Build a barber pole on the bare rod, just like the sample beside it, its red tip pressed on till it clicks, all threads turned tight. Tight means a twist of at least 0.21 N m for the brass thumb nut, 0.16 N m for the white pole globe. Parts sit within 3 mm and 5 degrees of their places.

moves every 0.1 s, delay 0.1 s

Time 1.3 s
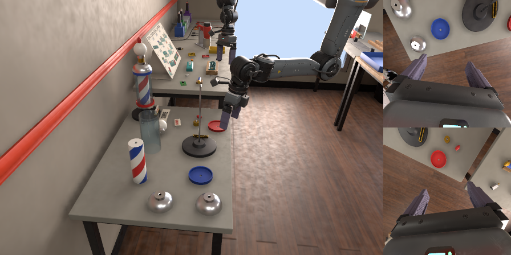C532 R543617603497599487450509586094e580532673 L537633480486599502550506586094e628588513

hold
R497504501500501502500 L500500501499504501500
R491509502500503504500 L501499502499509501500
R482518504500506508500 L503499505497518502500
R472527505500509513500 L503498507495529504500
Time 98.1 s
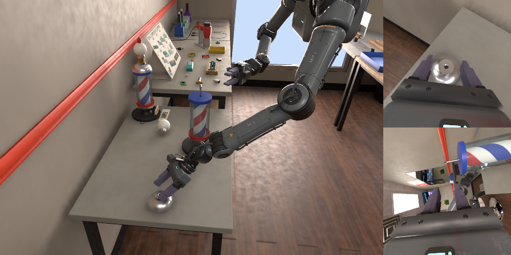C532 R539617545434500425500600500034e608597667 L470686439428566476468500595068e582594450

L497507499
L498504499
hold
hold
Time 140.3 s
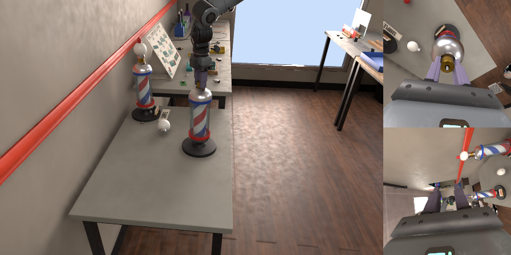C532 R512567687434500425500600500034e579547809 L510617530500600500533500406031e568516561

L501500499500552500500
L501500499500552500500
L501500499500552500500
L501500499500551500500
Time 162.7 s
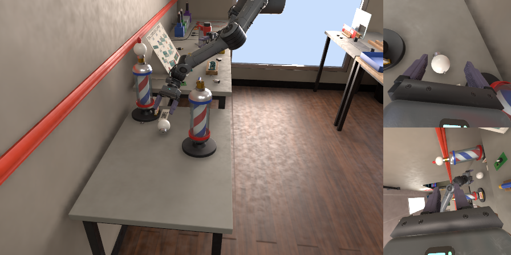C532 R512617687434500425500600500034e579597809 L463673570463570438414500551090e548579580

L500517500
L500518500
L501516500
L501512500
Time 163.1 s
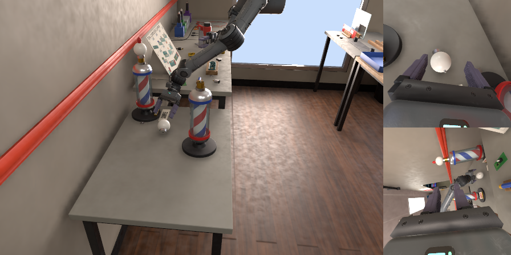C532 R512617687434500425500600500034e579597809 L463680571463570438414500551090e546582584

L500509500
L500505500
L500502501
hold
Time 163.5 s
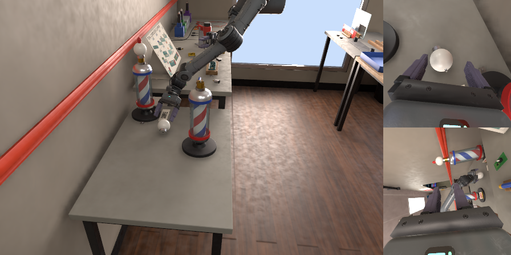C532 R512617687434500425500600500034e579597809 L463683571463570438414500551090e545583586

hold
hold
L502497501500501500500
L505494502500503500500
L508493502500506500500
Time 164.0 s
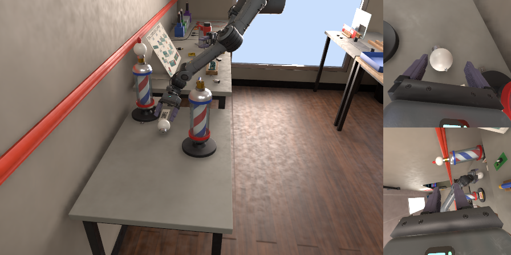C532 R512617687434500425500600500034e579597809 L463682571462570439415500552090e547582584

L511494501500508500500
L510499499500508500500
L507504496500508500500
L503506497500507500500
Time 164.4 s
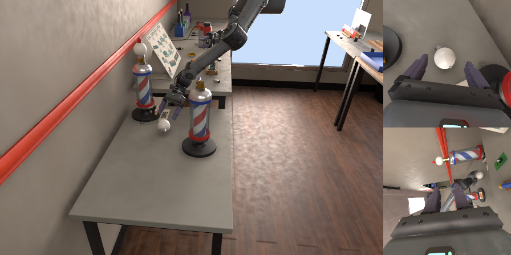C532 R512617687434500425500600500034e579597809 L468681571456570443421500562090e550578577

L500506497500505501500
L499504498
L499502499500501500500
hold
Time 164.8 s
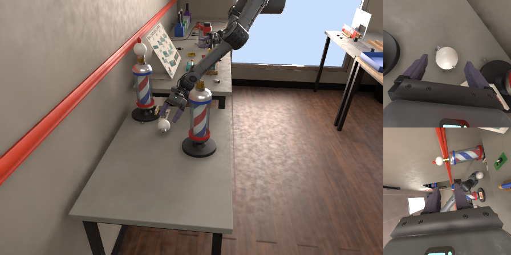C532 R512617687434500425500600500034e579597809 L468683570452569446425499566090e550577577

hold
hold
L499504498
L496507496
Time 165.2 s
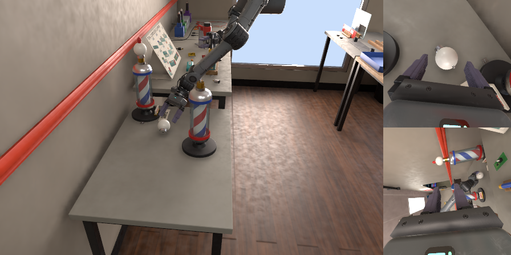C532 R512617687434500425500600500034e579597809 L467684569452569446425500567090e550578578

L493512494
L491516491
L492516491
L493514492
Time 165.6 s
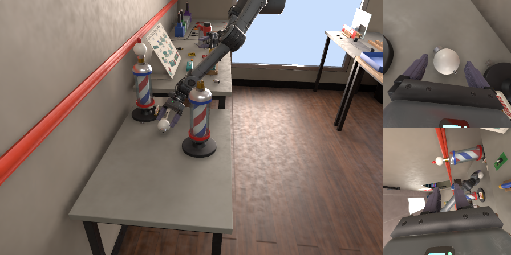C532 R512617687434500425500600500034e579597809 L464690566452569446425500567090e547582584

L495510494
L497506497
L499502498
hold
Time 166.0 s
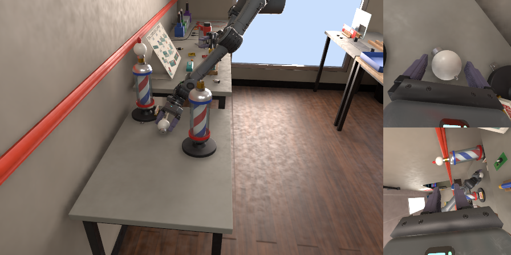C532 R512617687434500425500600500034e579597809 L462693564452569446425500567090e546585587

hold
L500500500500500500460
L500500500500500500460
L500500500500500500460
L500500500500500500460
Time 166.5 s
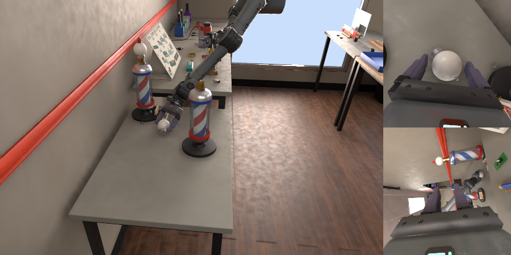C532 R512617687434500425500600500034e579597809 L462693564452569446425500567080e546585587

L500500500500500500460
L500500500500500500490
L500500500500500500490
L500500500500500500490
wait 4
L500497500
L500493500
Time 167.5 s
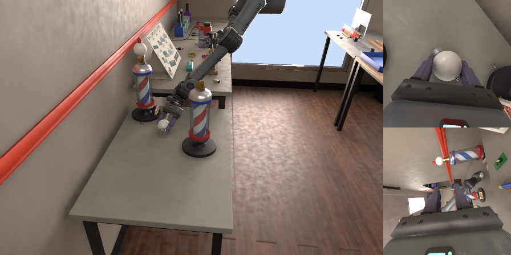C532 R512617687434500425500600500034e579597809 L462693564452569446425500567064e546584587

L500488499
L500485499
L500485500
L500488500
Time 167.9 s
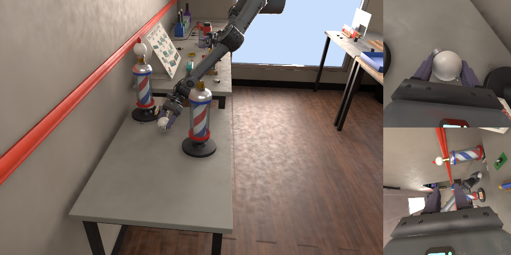C532 R512617687434500425500600500034e579597809 L463687564452569446425500567064e547580582

L500491500
L500493500
L499495500
L499497500
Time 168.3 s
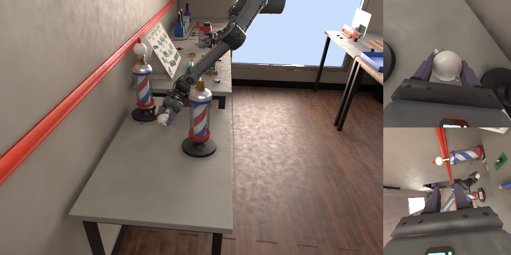C532 R512617687434500425500600500034e579597809 L463684564452569446425500567064e548578579

hold
L500499500
hold
hold
hold
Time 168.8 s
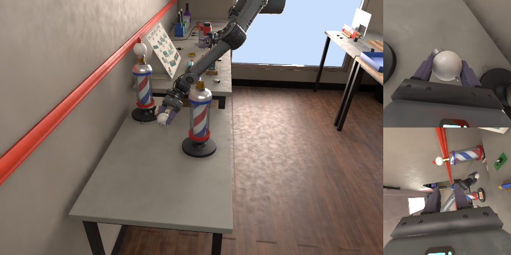C532 R512617687434500425500600500034e579597809 L462683564452569446425500567064e548578579

R500499500 L500498500
R500495500e500495500 L500495500e499494500
R500489500e500489500 L500489500e499488500
R499484500e500484500 L499484500e499483501
R500480500e500481500 L500480500e500480499
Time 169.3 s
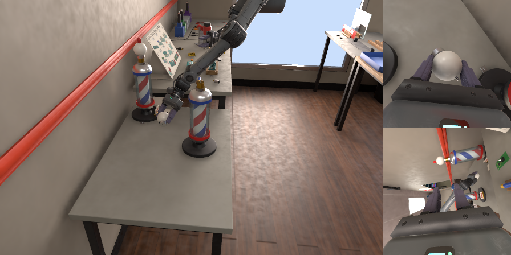C532 R512613687434500425500600500034e579592809 L462679564452569446425500567064e548573579

R500476500e500479501 L501476500e502477497
R500475500e500478501 L501475499e502477497
R500478500e500479500 L500478499e500478499
R500480500e500480500 L499480500e499480500
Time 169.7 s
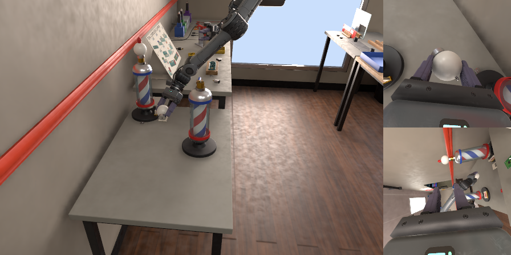C532 R512603687434500425500600500034e579583809 L463669564452569446425500567064e548563578

R500480500e500480500 L500480501e500481500
R500479500e500479500 L500479501e501480500
R500479500e500479500 L500479500e500479500
R500481500e500480500 L500480500e499480501
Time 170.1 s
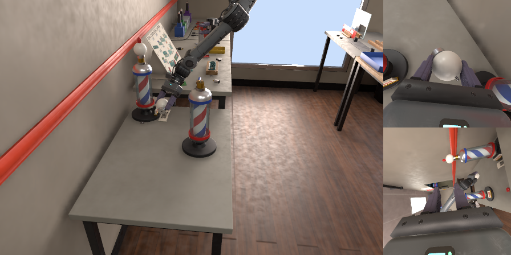C532 R512593687434500425500600500034e579574810 L463660564452569446425500567064e548554578

R500481500e500480500 L500480500e500480500
R500480500e500480500 L500480500e500480500
R500479500e500480500 L500480500e500480500
R500480500e500480500 L500480500e500480500
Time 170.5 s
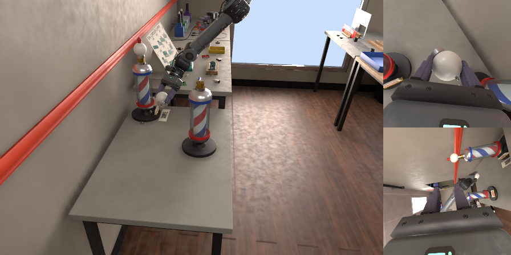C532 R512584687434500425500600500034e579565810 L463651564452569446425500567064e548545578

R500481500e500480499 L500481500e500481501
R500480500e500480500 L500480499e500480500
R500481500e500480500 L500480500e500480500
R500480500e500480500 L499479500e500479500
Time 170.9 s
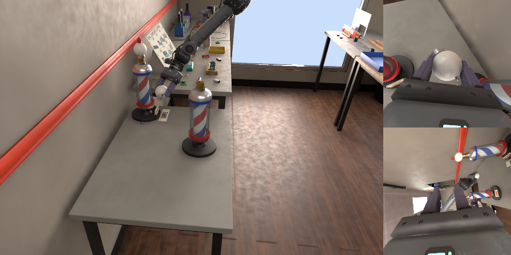C532 R512575687434500425500600500034e579556810 L463642564452569446425500567064e548536578

R500481500e500480499 L500481500e499481501
R500485500e500481498 L500485500e499483503
R500490499e500486498 L500491500e499488504
L500496500
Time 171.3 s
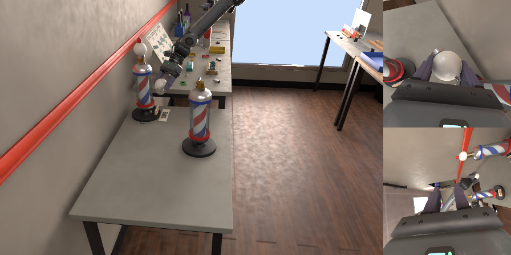C532 R512568687434500425500600500034e579548809 L462634564452569447425500567064e548529579

R500499500
hold
hold
hold
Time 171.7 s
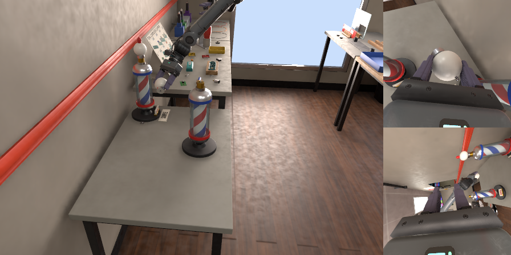C532 R512568687434500425500600500034e579548809 L462634564452569446425500567064e548529579

L504494497501499501500
L509489493504497503500
L517480485509492507500
L523471481514487511500
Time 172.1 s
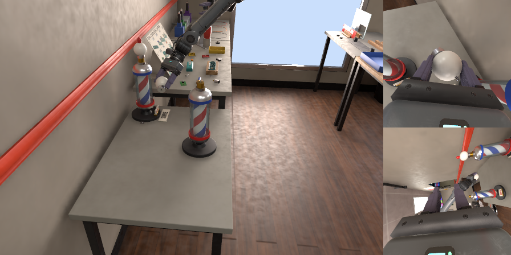C532 R512568687434500425500600500034e579548809 L465630562451570448423494563064e553524572

L527466478517484514500
L527465478519482515500
L526465478521481515500
L526466478521481515500
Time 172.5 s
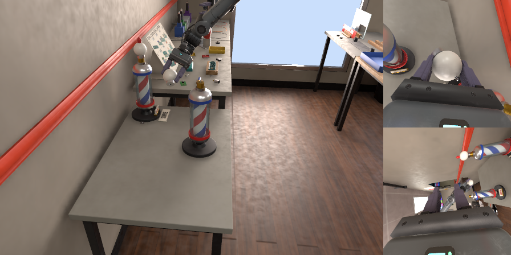C532 R512568687434500424500600500034e579548809 L477616553449573454415462536064e568509559

L526467477521481514500
L526469477521481513500
L528471476521480512500
L530475476521480511500
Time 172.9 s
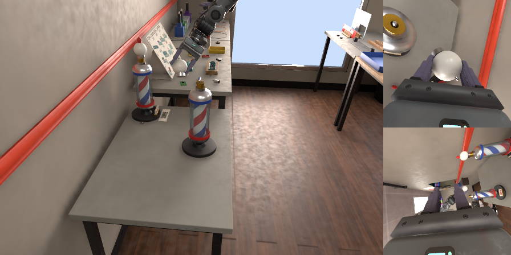C532 R512568687434500424500600500034e579548809 L489601543445575462421439495064e578489553

L530482476521481511500
L529489478519482510500
L526498483517485508500
L522506487514488506500
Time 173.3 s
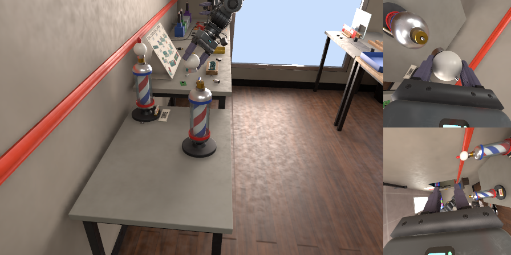C532 R512568687434500424500600500034e579548809 L502594533443576469438436456064e582476552

L516510491510490504500
L510509494507493503500
L505506498504496502500
hold
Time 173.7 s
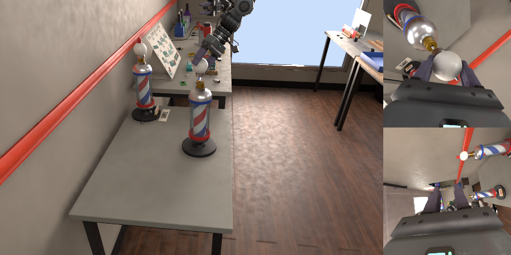C532 R512568687434500425500600500034e579548809 L508598529442577473449440439064e583477552

L501501499501500500500
L500500499
L500500500500500500500
hold
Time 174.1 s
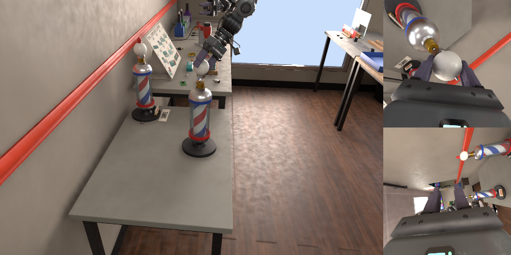C532 R512568687434500425500600500034e579548809 L509599529442577474449440438064e583477552

hold
L500503500500498502500
L500507500501497503500
L500507500501498503500
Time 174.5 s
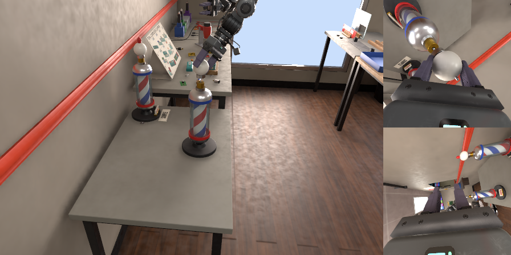C532 R512568687434500425500600500034e579548809 L509600529441576473452440437064e582479552

L500505499
L500505499
L500506500
L500505500
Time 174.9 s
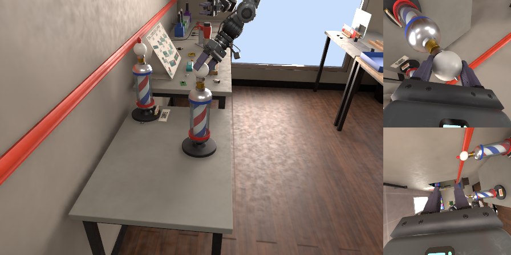C532 R512567687434500425500600500034e579548809 L509602529440575473453439436064e582481552

L500505500
hold
hold
L500500500500500500500
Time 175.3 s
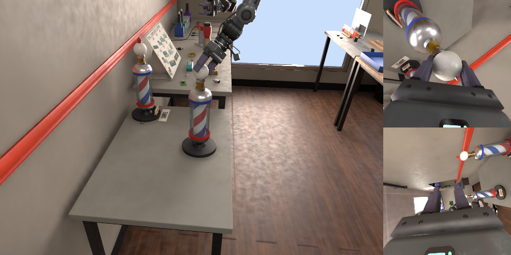C532 R512568687434500425500600500034e579548809 L509604529440575473453440436064e582482552

hold
hold
hold
L500500500500500500524
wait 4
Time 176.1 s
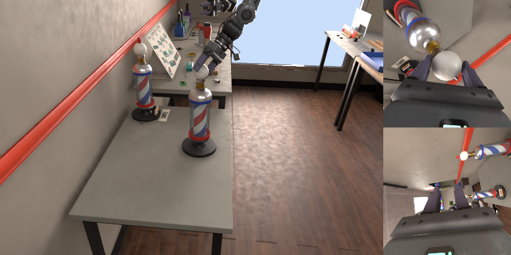C532 R512567687434500425500600500034e579548809 L509604529440575473453440436086e582482552

hold
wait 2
L500501500501500498500
L501502499502500495500
L500501499504500490500
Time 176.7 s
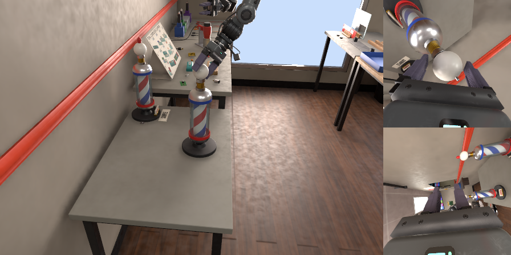C532 R512568687434500425500600500034e579548809 L509604529442577474452441435088e582481552

L501501500505500487500
L501500501506500486500
L502500501507500485500
L501500501507500485500
